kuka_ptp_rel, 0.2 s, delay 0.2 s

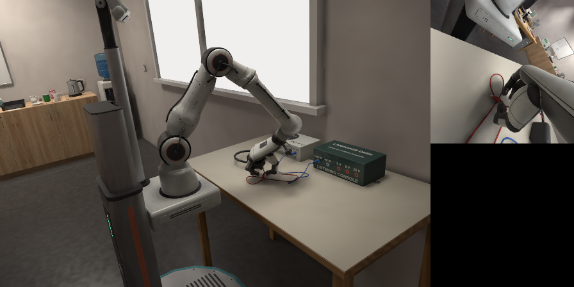R joints 17 28 112 4 85 159, 468 -16 19, 18 19 -96, -74 68 0, 11, tips 24 44 154, 25 90 157, 9 62 105, -14 57 93, -30 55 85. Torso joints 487. Base. Camera -334 -1039 660, 46 82 -34, 85 -52 -10

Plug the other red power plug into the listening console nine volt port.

PTP_REL {A1 0.01, A2 0.31, A3 -0.01, A4 0.17, A5 -0.33, A6 -0.05}
GRIP(10.4)
